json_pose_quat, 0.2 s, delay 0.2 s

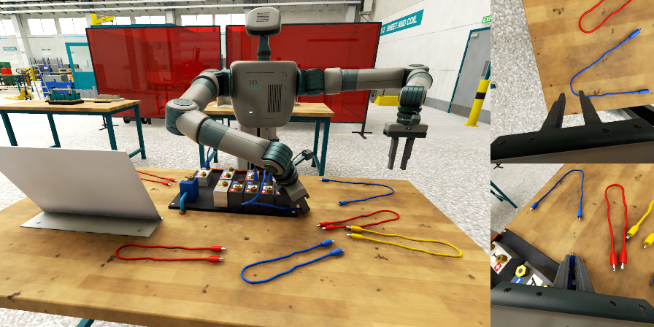R 588 65 883, -36 47 -81, 93 22 -28, 13. L 465 459 964, 0 0 -100, -22 -98 0, 34. Base. Camera 1325 -202 1327, -93 9 -36, 9 100 0
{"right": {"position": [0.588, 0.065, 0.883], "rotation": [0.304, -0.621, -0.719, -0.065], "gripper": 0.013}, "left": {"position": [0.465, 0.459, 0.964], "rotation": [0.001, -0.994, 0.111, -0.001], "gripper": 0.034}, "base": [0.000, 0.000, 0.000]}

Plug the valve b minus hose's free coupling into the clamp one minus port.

{"right": {"position": [0.587, 0.065, 0.890], "rotation": [0.300, -0.623, -0.720, -0.064], "gripper": 0.000}}
